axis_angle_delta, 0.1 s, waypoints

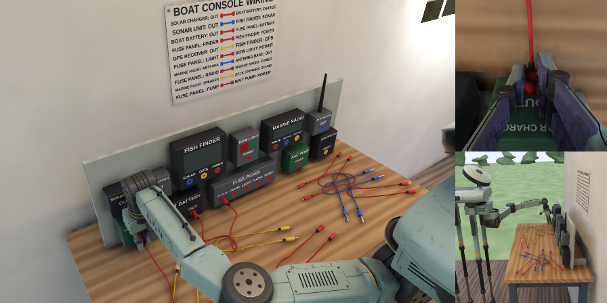R 772 383 58, 22 0 -98, 0 100 0, 12. Base. Camera 52 596 853, 67 -48 -56, -58 -82 1

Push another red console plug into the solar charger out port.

position: -0.1 0.0 -0.1; rotation: -0.27 0.94 -0.19 0.4; gripper: 2.3
base: 0.0 0.0 0.0
